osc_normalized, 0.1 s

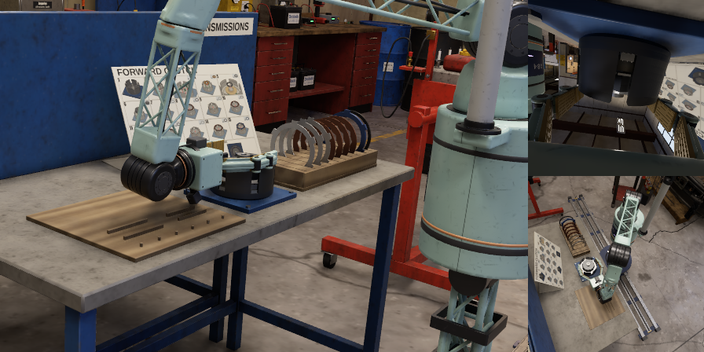R 529 244 101, 1 -100 1, 100 1 -2, 150. Camera -522 1673 535, 55 -79 -27, -81 -59 8

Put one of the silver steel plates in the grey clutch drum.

[0.000, 0.000, 0.000, 0.000, 0.000, 0.000, -0.71]
